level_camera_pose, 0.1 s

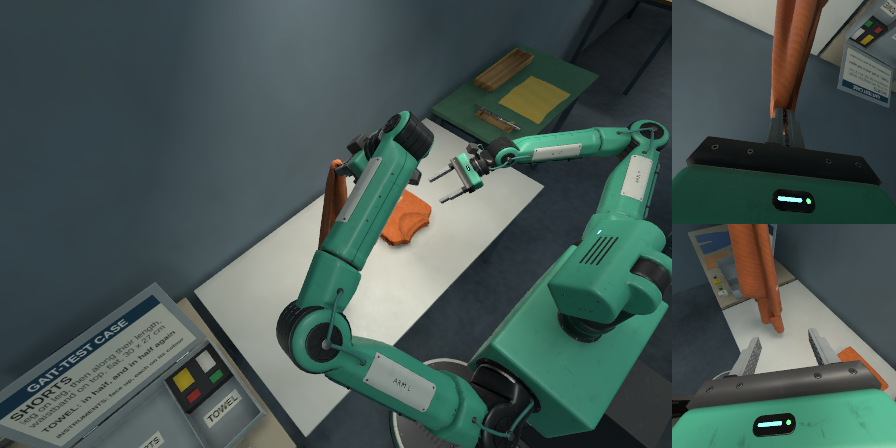R 283 877 723, -82 54 -18, -30 -13 95, 70. L -9 600 561, -57 74 36, -54 -1 -84, 5. Base. Camera 2240, -3 82 56, 100 4 0
R571719431418554482470487595070 L498650390443574536446499416005 B500500500

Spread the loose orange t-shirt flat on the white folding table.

R571725429415549479471491595070 L498649391442573536447500415000
